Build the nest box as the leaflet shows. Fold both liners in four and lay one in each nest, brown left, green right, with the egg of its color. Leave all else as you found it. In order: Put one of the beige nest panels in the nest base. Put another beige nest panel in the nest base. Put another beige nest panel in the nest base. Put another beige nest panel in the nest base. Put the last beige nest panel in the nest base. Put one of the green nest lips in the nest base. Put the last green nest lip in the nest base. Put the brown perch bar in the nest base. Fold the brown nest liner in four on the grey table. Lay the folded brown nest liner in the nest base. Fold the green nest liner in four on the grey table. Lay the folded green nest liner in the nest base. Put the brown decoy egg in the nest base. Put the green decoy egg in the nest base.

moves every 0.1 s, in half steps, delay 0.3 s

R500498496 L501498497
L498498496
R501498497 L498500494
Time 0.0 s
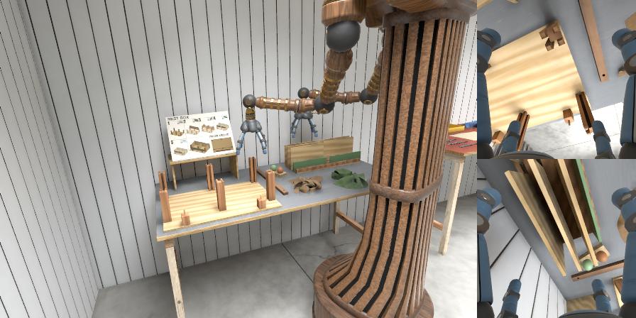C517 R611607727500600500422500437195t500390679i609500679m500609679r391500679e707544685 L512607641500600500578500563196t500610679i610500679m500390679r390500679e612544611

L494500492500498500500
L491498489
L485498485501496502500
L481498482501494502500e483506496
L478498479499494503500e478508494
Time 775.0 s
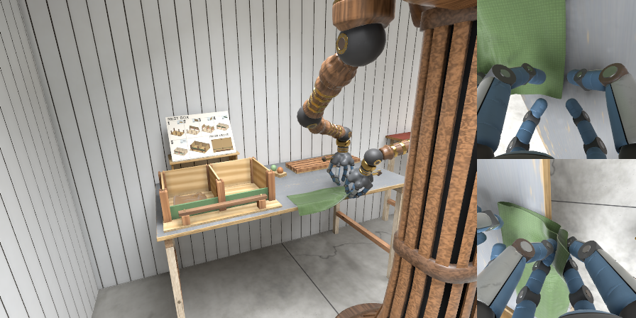C517 R643666583486588545450533420001t500489680i512503681m501510683r489496681e750567545 L640658614500600500423500564051t500535679i535500679m500465679r465500679e574548543

hold
L497498497
hold
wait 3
L499500498
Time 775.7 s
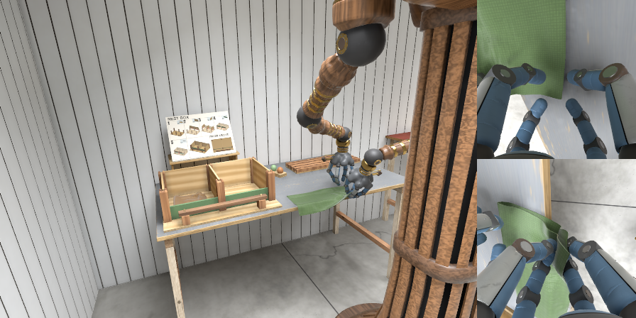C517 R643666584486588545450533420001t500489680i512503681m501510683r489496681e750567545 L640658614500600500423500564051t500535679i535500679m500465679r465500679e574548543

L499506498
L500510500
L499514503
L499516503500502500500
L498518501
L498516501
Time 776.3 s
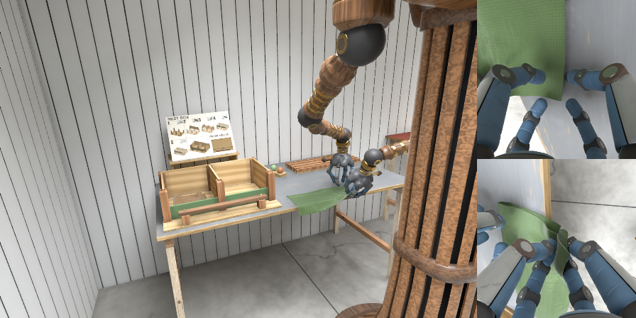C517 R643666584486588545450533420001t500489680i512503681m501510683r489496681e750567545 L640660614500600500423500564051t500535679i535500679m500465679r465500679e575548543

L499514498
L499512498
L497510499
L498508496
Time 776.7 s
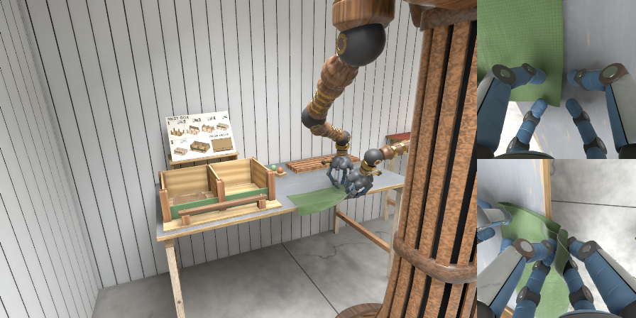C517 R643666584486588545450533420001t500489680i512503681m501510683r489496681e750567545 L640664615500600500424500565051t500535679i535500679m500465679r465500679e579549542

L498504496
hold
hold
hold
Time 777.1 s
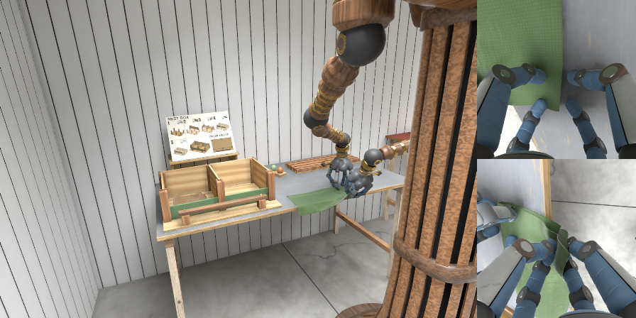C517 R643666584486588545450533420001t500489680i512503681m501510683r489496681e750567545 L640667615500600500424500565051t500535679i535500679m500465679r465500679e581550542

L498500496
hold
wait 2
L499500498
hold
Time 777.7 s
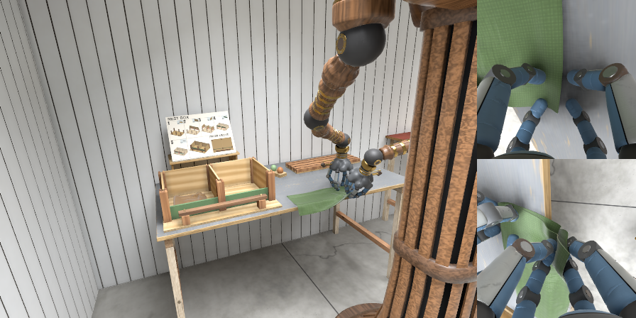C517 R643666584486588545450533420001t500489680i512503681m501510683r489496681e750567545 L640667615500600500424500565051t500535679i535500679m500465679r465500679e581550542

L500500496
L498500496
hold
hold
Lt500498500i498500500m500501500r502500500
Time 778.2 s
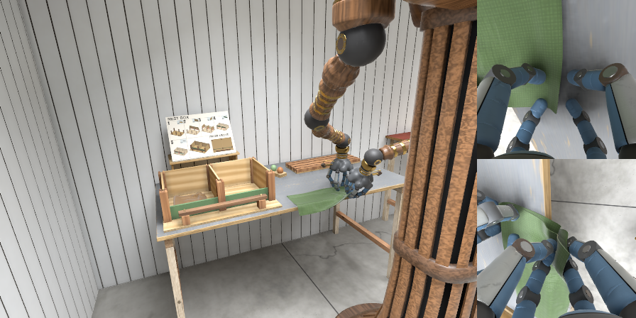C517 R643666584486588545450533420001t500489680i512503681m501510683r489496681e750567545 L640668615500600500424500565051t500535679i535500679m500465679r465500679e582550542

Lt500495499i493500498m500506498r506500498
L498500496t500498500i498500500m500502500r502500500
L498498494t500496498i494500498m500505498r505500498
L500498494t500487494i482500492m500517492r518500492
Lt500499500i498500500m500501500r502500500
Lt500494498i491500496m500509496r509500496
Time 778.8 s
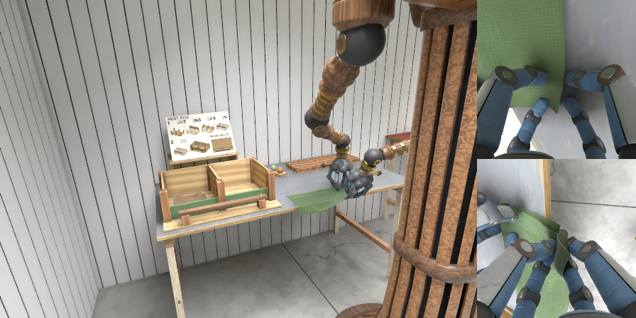C517 R643666584486588545450533420001t500489680i512503681m501510683r489496681e750567545 L640668615500600500424500565045t500532678i532500678m500468678r468500678e582551541

L499498498t500490495i485500492m500515493r514500493
Lt500491496i488500494m500512495r512500495
L498500496t500499500i498500500m500502500r501500500
Lt500504503i504501503m499495503r496499503
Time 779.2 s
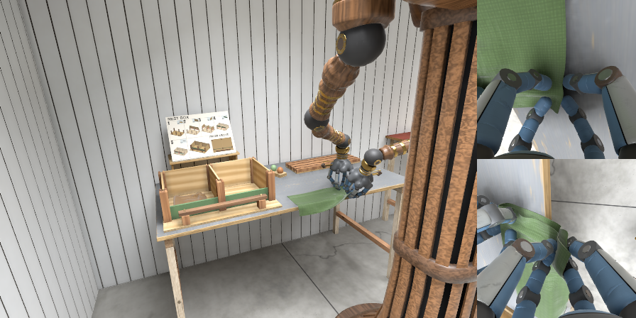C517 R643666583486588545450533420001t500489680i512503681m501510683r489496681e750567545 L640668615500600500424500565027t500524675i521500674m500478674r478500674e582551541

Lt500504503i506501504m499493504r494499504
Lt500504503i507500504m500493504r494500504
L499500498t500510504i513500505m500488505r488500505
L498498496m500490504
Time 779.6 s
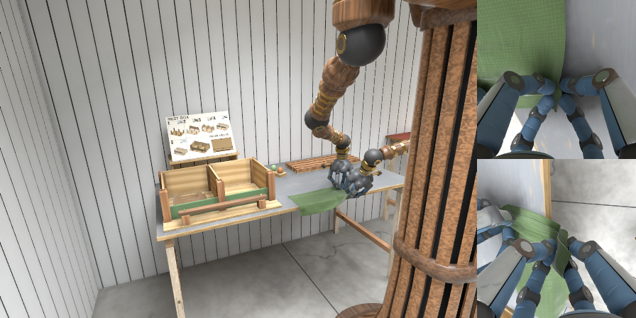C517 R643666584486588545450533420001t500489680i512503681m501510683r489496681e750567545 L640669615500600500424500565020t500521675i517500673m500482673r482500673e582551541

Li509500503m500490504
Lt500504501i506500502m500491503
Lm500492503
Li504500501m500492503
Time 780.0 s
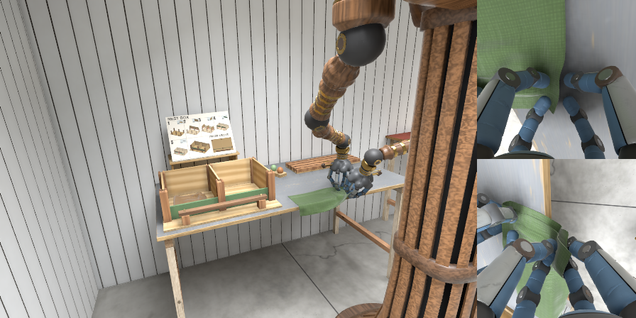C517 R643666583486588545450533420001t500489680i512503681m501510683r489496681e750567545 L640668615500600500424500565037t500530679i528500678m500473677r471500678e582551541

Li504500501m500492503
hold
Lt500498499i499500500m499498501r503500499
Lt500490496i487500495m499511496r514500494
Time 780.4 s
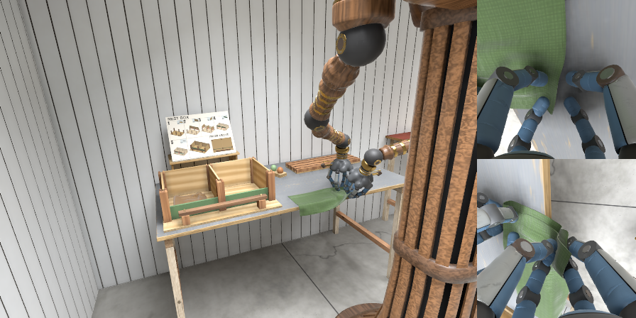C517 R643666583486588545450533420001t500489680i512503681m501510683r489496681e750567545 L640668615500600500424500565042t500532679i531500678m500471678r469500679e582551541

Lt500498500i499500500m499499501r501500500
Lt500496499i494500498m500505499r505500498
L498498496t500487493i482500490m500518490r518500490
L500500494t500475485i466500478m500533479r535500477
Lt500478486i469500478m500531478r532500478
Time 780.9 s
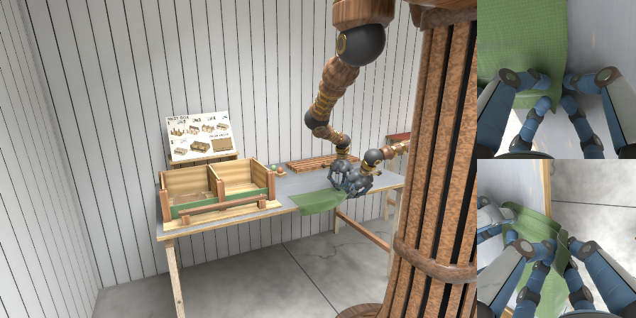C517 R643666583486588545450533420001t500489680i512503681m501510683r489496681e750567545 L640668615500600500424500565033t500527677i526500677m500475676r475500677e582551541

Lt500488493i478501487m500520487r523498485
L497498499t500492496i483500491m500515491r518497489
Lt500494497i486500493m500512493r515497491
L499500498t500496499i489500496m500509496r511497494
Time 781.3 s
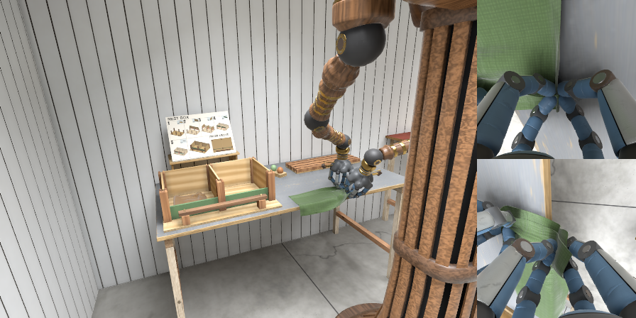C517 R643666584486588545450533420001t500489680i512503681m501510683r489496681e750567545 L640669614500600500424500565007t500514671i514500670m500488670r487503671e582551541

Lt500499500i495500499m501504499r507497497
L499500498t500502502i499500501m501500501r502496499
Lt500503502i502500502m501498502r500496500
L498500496t500504503i503500502m500496503r498497501
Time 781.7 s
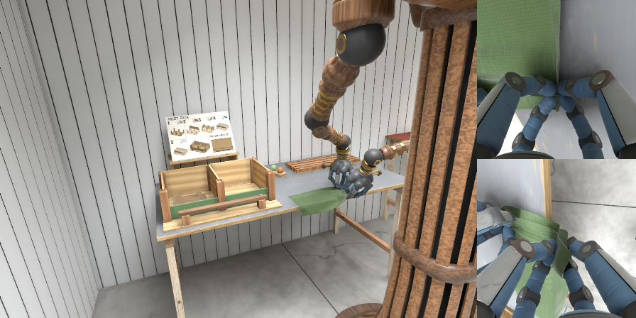C517 R643666584486588545450533420001t500489680i512503681m501510683r489496681e750567545 L640669614500600500424500565009t500515673i514500672m499487671r487504673e582551541

Lt500504503i504500503m500495504r497498503
Lt500509504i512500505m499487506r486498505
Lt500511504i513500505m499485506r485499505
L498500496t500511504i514500505m499485506
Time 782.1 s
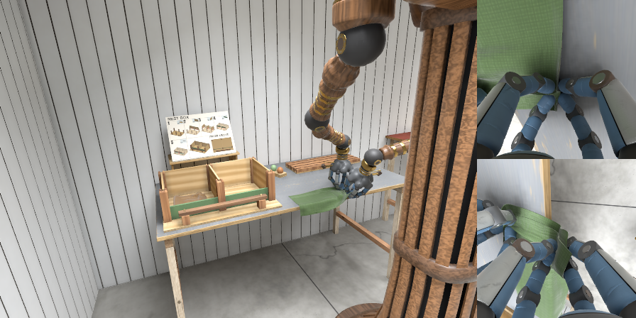C517 R643666583486588545450533420001t500489680i512503681m501510683r489496681e750567545 L640669614500600500424500565015t500518675i517500675m500484674r484501675e582551541

Lt500508503i511500504m499487505r492500502
Li509500503m500489505
Lm500490504r497500501
Li506501502m499490504r499500501
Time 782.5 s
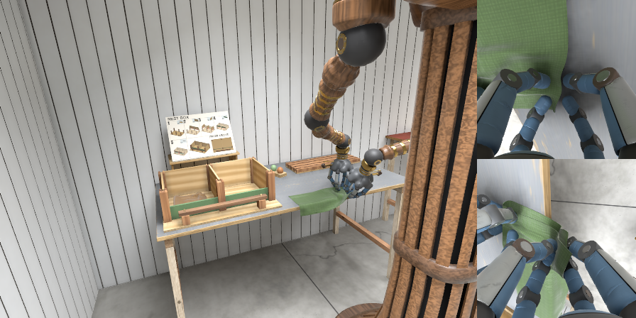C517 R643666583486588545450533420001t500489680i512503681m501510683r489496681e750567545 L640668615500600500424500565033t500528679i527500679m500475678r472500679e582551541

L500506494i505501502m499490504r502500500
L500504494t500498499i500501500m499498501r503500499
L499504492t500489495i487500494m500511495r514500493
Lt500482491i476500488m500522489r523500488
Lt500480489i472500484m500527484r527500484
Lt500506504i508500505m500492505r492500505
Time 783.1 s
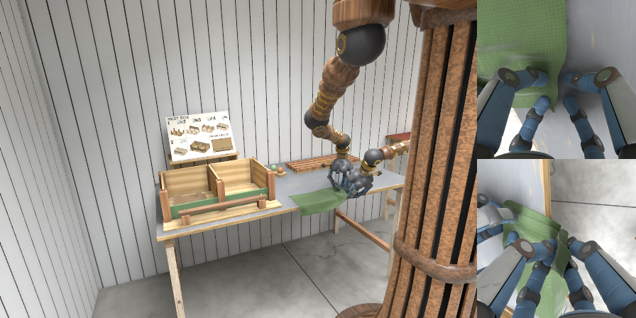C517 R643666583486588545450533420001t500489680i512503681m501510683r489496681e750567545 L640668615500600500424500565036t500529679i529500679m500474678r472500679e582551541

L498496496t500504503i501500502m500499502r499499502
L498498496t500492496i485500492m500514492r516499491
Lt500480488i471500481m500528481r529500481
L500500496t500482489i474500482m499526482r527499481
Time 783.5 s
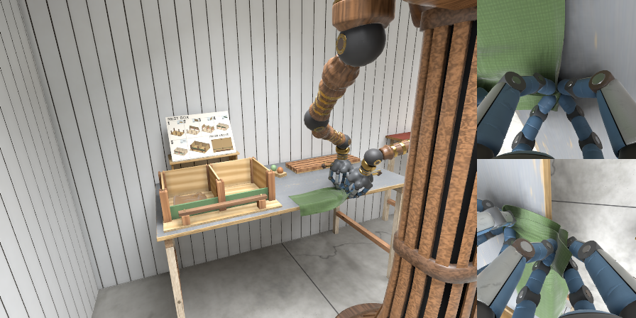C517 R643666584486588545450533420001t500489680i512503681m501510683r489496681e750567545 L640669614500600500424500565018t500520676i519500675m500483675r481500676e581551541

L498500496t500483489i474499482m500526482r527498481
L498502496t500485491i476499484m500524484r525498483
Lt500486491i478499485m500522485r523498484
Lt500487492i479499487m500520487r521498486
Lt500489493i481499488m500519488r519498487
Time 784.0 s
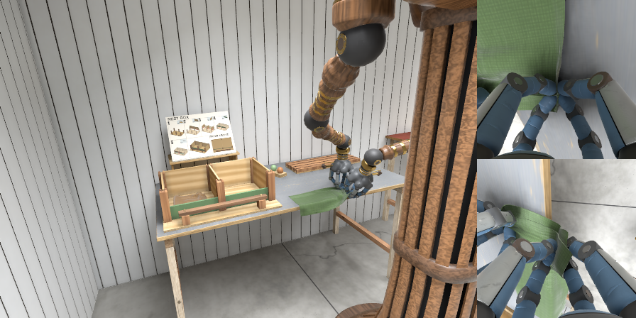C517 R643666584486588545450533420001t500489680i512503681m501510683r489496681e750567545 L640669614500600500424500565007t500514674i513501673m500488672r486502674e581551541

Lt500482488i472499480m500527480r528498479
L498498496t500480486i470499478m500530478r531498476
L498500496i470499477
L498500496m500530477
L500500494t500480486
Li470499477
hold
L498500494
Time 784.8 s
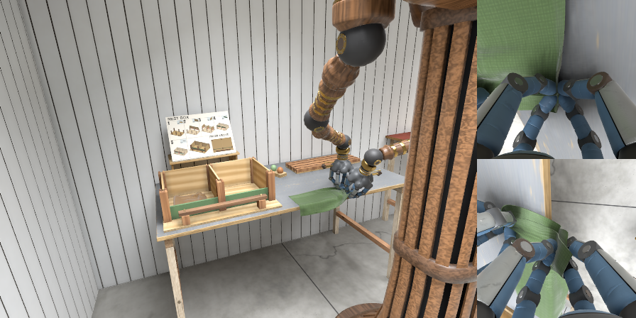C517 R643666584486588545450533420001t500489680i512503681m501510683r489496681e750567545 L640669613500600500424500565006t500514674i513501673m500488672r487502674e581552541

hold
L500500494
hold
L500502494
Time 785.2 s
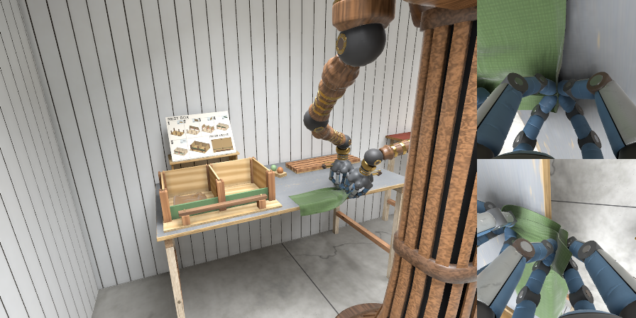C517 R643666583486588545450533420001t500489680i512503681m501510683r489496681e750567545 L640669613500600500424500565006t500514674i513501673m500488672r487502674e581552540

hold
L498500494
hold
hold
hold
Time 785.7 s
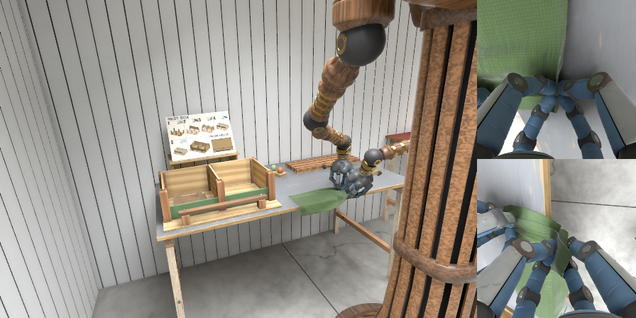C517 R643666583486588545450533420001t500489680i512503681m501510683r489496681e750567545 L640669613500600500424500565006t500514674i513501673m500489672r487503674e580552540

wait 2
R499496498 L498498496
R497494499 L497494497
R497490497 L494490496500498500500
R495484498 L492482497500496500500
R495480498499500498500 L492476497500496500500
